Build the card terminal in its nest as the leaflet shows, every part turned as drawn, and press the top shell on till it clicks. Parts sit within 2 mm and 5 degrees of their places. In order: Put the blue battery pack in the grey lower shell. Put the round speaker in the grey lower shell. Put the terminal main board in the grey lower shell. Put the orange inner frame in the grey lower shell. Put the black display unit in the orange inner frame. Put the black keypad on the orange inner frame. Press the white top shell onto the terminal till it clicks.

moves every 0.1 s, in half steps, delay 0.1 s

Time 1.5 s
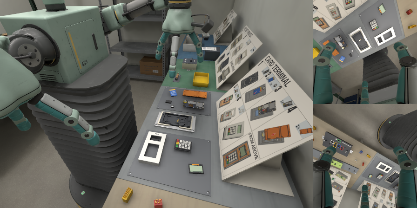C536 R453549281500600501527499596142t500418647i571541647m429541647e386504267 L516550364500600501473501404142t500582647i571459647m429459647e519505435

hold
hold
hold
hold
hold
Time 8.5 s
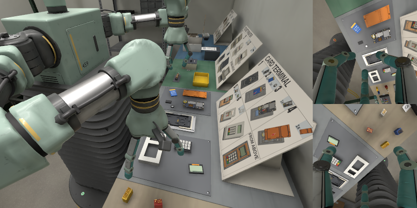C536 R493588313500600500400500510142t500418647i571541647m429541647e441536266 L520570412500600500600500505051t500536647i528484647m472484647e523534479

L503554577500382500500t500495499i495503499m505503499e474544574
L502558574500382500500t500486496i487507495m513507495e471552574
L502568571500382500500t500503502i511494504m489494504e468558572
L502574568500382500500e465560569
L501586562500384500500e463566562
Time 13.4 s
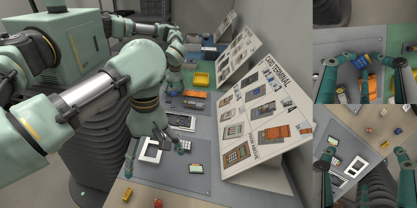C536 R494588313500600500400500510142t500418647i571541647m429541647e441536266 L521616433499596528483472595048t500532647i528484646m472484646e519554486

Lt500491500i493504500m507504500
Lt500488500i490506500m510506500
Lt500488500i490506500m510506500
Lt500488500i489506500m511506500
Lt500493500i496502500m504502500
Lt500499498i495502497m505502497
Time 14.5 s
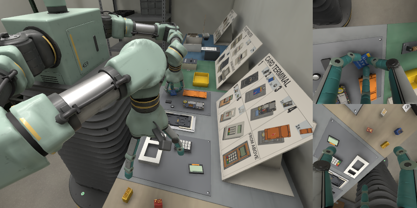C536 R494588313500600500400500510142t500418647i571541647m429541647e441536266 L521616433499596528483472595021t500513643i521493646m480493646e519554486

L498476499
L497472497
L497470497i488502495
L498474499
L498482499
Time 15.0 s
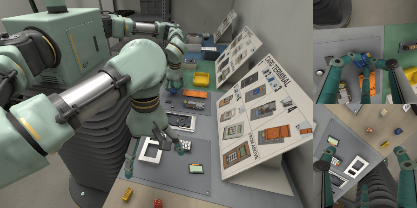C536 R494588313500600500400500510142t500418647i571541647m429541647e441536266 L520611432499596528483472595021t500513643i521493646m480493646e519551486

hold
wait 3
L499498502
L499496502
L498490499500502500500
L499484492499508502500
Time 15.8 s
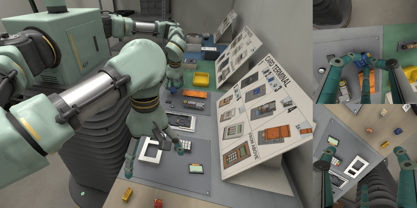C536 R494588313500600500400500510142t500418647i571541647m429541647e441536266 L521610432499596528483472595021t500513643i521493646m480493646e520551485

L497482472496520505500
L494484449494538511500
L495488427490560515500
L495492411488578518500
L494494405485592522500
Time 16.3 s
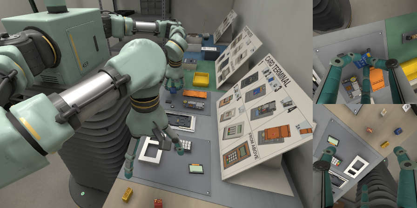C536 R494588313500600500400500510142t500418647i571541647m429541647e441536266 L520608423500597525509476597021t500513643i521494646m480493646e522549478

L494496405485598522500
L493498410484602520500
L495498414483602517500
L495498417483604515500
L494496418484604513500
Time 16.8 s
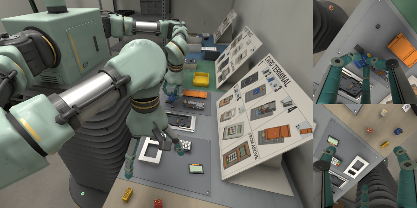C536 R494588313500600500400500510142t500418647i571541647m429541647e441536266 L519608405500599515567489573021t500513643i521494646m480493646e525546466

L492496417484604510500
L492496414484604510500
L493496410484604507500
L493498407485602506500
L494504405485594503500
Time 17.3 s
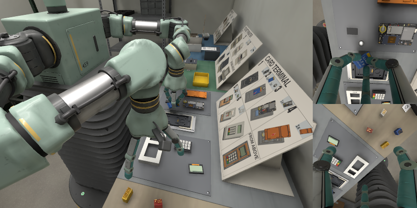C536 R493588313500600500400500510142t500418647i571541647m429541647e441536266 L518608389500600506599499516021t500513643i521494646m480493646e526543455

L495510414488580503500
L496518435492558501500
L497522459493536499500
L497522482496518499500
L498518493
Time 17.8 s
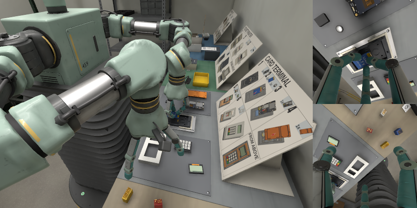C536 R493588313500600500400500510142t500418647i571541647m429541647e441536266 L518611376500600500598500479021t500513643i521494646m480493646e525544446

hold
hold
hold
hold
hold
hold
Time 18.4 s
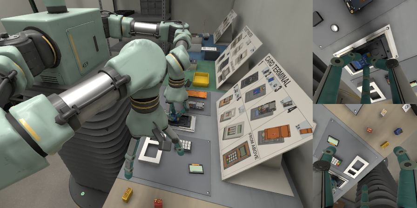C536 R493588313500600500400500510142t500418647i571541647m429541647e441536266 L518613376500600500597500478021t500513643i521494646m480493646e525545446

L499502504500502500500
L498506506
L498510506
L496512505
L497512503
L497510503
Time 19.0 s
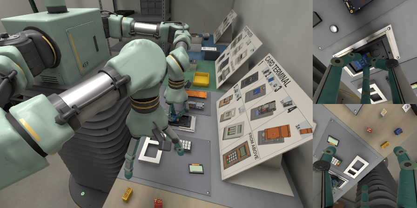C536 R493588313500600500400500510142t500418647i571541647m429541647e441536266 L517615376500600500597500477021t500513643i521494646m480493646e525547446

L499508502
hold
L499502502
hold
hold
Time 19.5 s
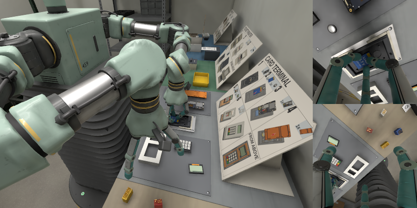C536 R493588313500600500400500510142t500418647i571541647m429541647e441536266 L517616376500600500597500477021t500513643i521494646m480493646e525548446

hold
Lt500502500i490502496m510502496
Lt500507502i496499498m504499498
Lt500513503i502495500m498495500
Lt500514503i504494501m496494501
Lt500513503i505493501m495493501
Li503495501m497496501
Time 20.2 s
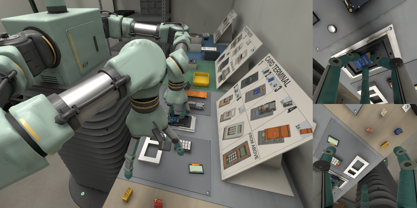C536 R493588313500600500400500510142t500418647i571541647m429541647e441536266 L517616376500600500597500477035t500527646i522489646m478488646e525548446

Lt500502501m497497501
L497498503t500499500i503497501
L497494503i504497501m496498501
L497486503
L497466507500506500500i505497501
L496440517500516500500m495498501
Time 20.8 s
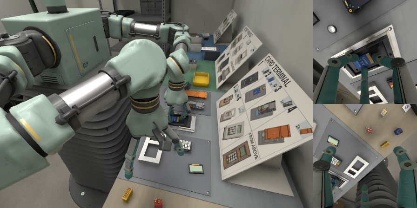C536 R494588313500600500400500510142t500418647i571541647m429541647e441536266 L517615376500600500597500476037t500528647i522486646m478486646e525547446

L496430546500538500500i506498501
L498436583500564500500i501501500m499500500
L498456614500582500500i498502500m501501500
L498476630500588500500m502501500
L499494620500578500500
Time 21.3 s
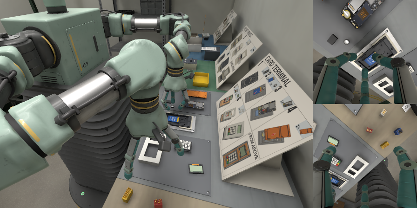C536 R493588313500600500400500510142t500418647i571541647m429541647e441536266 L517605390500600500582500443041t500528647i525486647m475485647e526537460

L497506593500558500500
L497514562500538500500
L497516533
L497514516
hold
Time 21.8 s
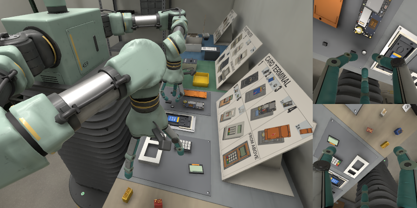C536 R493588313500600500400500510142t500418647i571541647m429541647e441536266 L517607402500600500564500423040t500528647i524486647m475486647e525536471

hold
hold
L499498502
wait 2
L499506502t500495500i495503500m505503500
L499518502
L499534502t500495500
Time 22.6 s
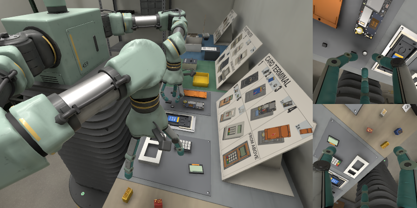C536 R493588313500600500400500510142t500418647i571541647m429541647e441536266 L517608402500600500564500423036t500526647i522487647m477487647e525537471

L499546502t500496499i495503498m505503498
L499546502t500499500i499501500m501501500
L499540502
L499528502i501499501
L499520502
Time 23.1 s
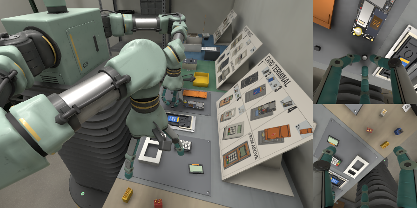C536 R494588313500600500400500510142t500418647i571541647m429541647e441536266 L517616402500600500564500423028t500522647i519489647m481489647e524542471

L499510502
hold
hold
hold
Lt500496500i496503500m504502500
Lt500495500i495503500m505503500
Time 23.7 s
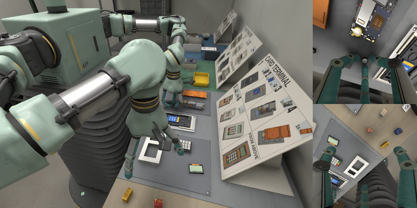C536 R493588313500600500400500510142t500418647i571541647m429541647e441536266 L517618402500600500564500423028t500522647i519489647m481489647e524543470

Lt500495500m505503500
Lt500495500i495503500m505503500
Lt500495500i495503500m505503500
Lt500495500i495503500m505503500
Lt500495500i495503500m506503500
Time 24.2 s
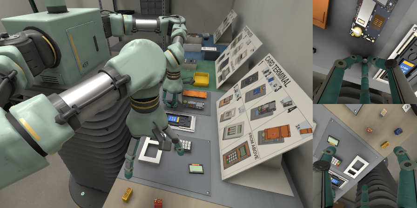C536 R493588313500600500400500510142t500418647i571541647m429541647e441536266 L517618402500600500564500423013t500515647i512493647m487493647e524543470

Lt500497498i495503497m505503497
Lt500495497i492505495m508505495
Lm508504494
Lt500495498i493504496m507504496
L499496502t500495498i493503496m507503496
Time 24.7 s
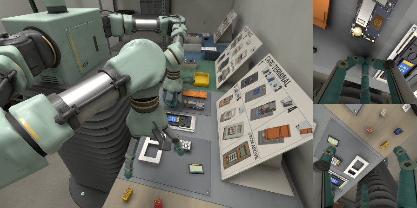C536 R493588313500600500400500510142t500418647i571541647m429541647e441536266 L517618402500600500564500423004t500511645i509496646m491496645e524543470

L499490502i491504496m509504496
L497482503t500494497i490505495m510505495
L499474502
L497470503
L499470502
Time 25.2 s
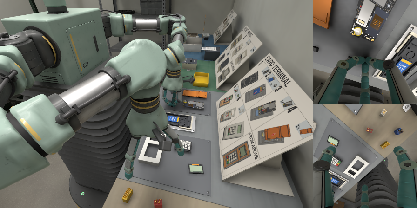C536 R494588313500600500400500510142t500418647i571541647m429541647e441536266 L517615402500600500564500423003t500510645i508496646m491496646e524541471

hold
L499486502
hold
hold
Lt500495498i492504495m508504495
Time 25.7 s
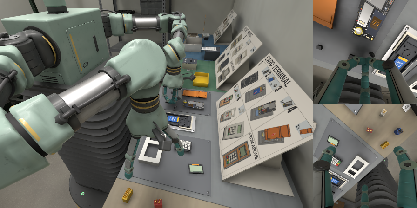C536 R494588313500600500400500510142t500418647i571541647m429541647e441536266 L517613402500600500564500423000t500509644i506497645m494497645e525539471

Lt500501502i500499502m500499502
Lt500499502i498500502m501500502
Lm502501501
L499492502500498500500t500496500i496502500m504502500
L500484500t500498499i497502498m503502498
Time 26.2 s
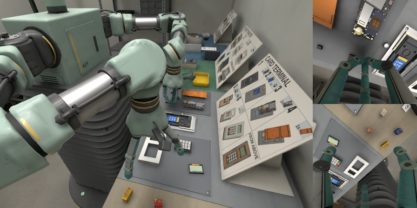C536 R493588313500600500400500510142t500418647i571541647m429541647e441536266 L517613402500600500564500423000t500509647i507496648m493496648e525539471

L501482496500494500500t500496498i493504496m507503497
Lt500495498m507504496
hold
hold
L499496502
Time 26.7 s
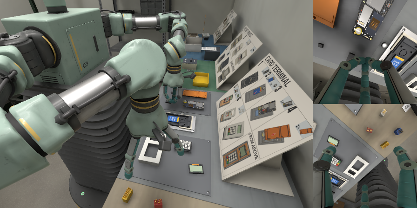C536 R493588313500600500400500510142t500418647i571541647m429541647e441536266 L518611401500600500566500425000t500508647i506497647m494497647e525538470

L499496502499496502500t500498498i495502497m504502497
L498490499496484502500t500510500i507496500m493495500
L499484494493466502500t500521500i521488500m480488500
L503480487489446504500t500525500i526485500m475485500
L503480480487430507500t500521500
L504484475484418510500i512493499
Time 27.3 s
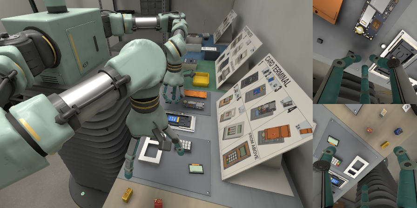C536 R493588313500600500400500510142t500418647i571541647m429541647e441536266 L518609400499600496578499437041t500529647i525486647m476486647e524540472

L504488475484412513500
L504492475483410515500
L504494475483410517500
L504496475484410520500
L506498477485410522500
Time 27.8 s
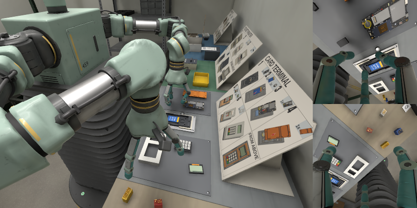C536 R494588313500600500400500510142t500418647i571541647m429541647e441536266 L519607395495599485599503488058t500537647i533481646m468481647e523548474

L505498478486410524500
L505500478486410527500
L503500477487410528500
L503502477488412531500
L504504475489412532500
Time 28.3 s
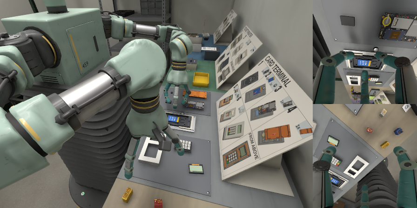C536 R493588313500600500400500510142t500418647i571541647m429541647e441536266 L520607390492596473588519542058t500537647i533481646m468481647e521558476

L504506475488414534500
L504510475488416537500
L505514478488420537500
L504520483491426537500
L503524487493440531500
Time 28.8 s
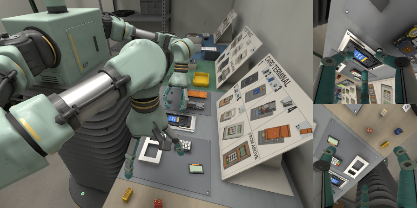C536 R493588313500600500400500510142t500418647i571541647m429541647e441536266 L521609385489591461548539578058t500537647i533481646m468481647e517569476

L501526493495460522500
L500524497498476512500
L499520502
L499514502499496502500
L499510502
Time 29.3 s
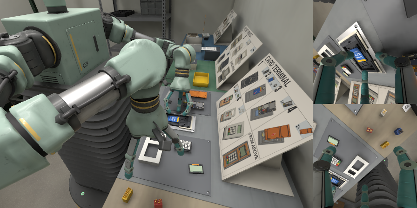C536 R493588313500600500400500510142t500418647i571541647m429541647e441536266 L521614383488589457524545586058t500537647i533481646m468481647e515574476

L499506502
hold
hold
hold
L502498501
L508498499
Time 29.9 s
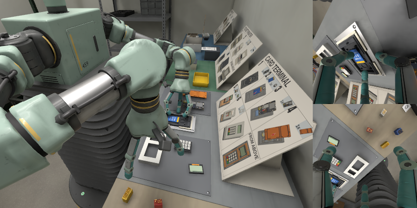C536 R493588313500600500400500510142t500418647i571541647m429541647e441536266 L521615383487589456524546586058t500537647i533481646m468481647e514575477

L515498497
L522498495
L529498493
L535498492
L539498490
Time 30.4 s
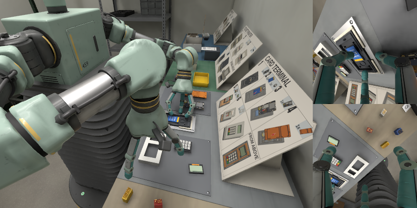C536 R493588313500600500400500510142t500418647i571541647m429541647e441536266 L525615382487589456524546586058t500537647i533481646m468481647e515574475

L542498490
L543498488
L544498489t500501499
L542498490
L542498490
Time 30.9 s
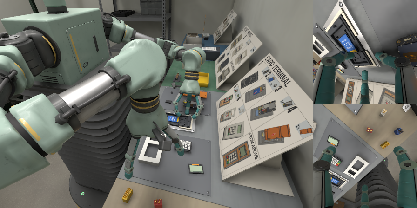C536 R494588313500600500400500510142t500418647i571541647m429541647e441536266 L533615380487589456524546586058t500537646i533481646m468481647e517573471

L537496492
L535496492t500500501
L528498494
L522498495
L518498497
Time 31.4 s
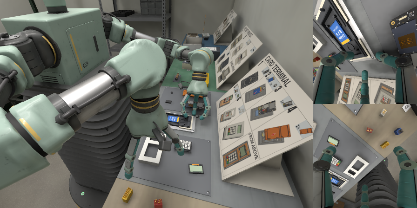C536 R494588313500600500400500510142t500418647i571541647m429541647e441536266 L540615378487589456524546586059t500538647i533481646m468481647e518571467

L514498498
hold
hold
Lt500501500
hold
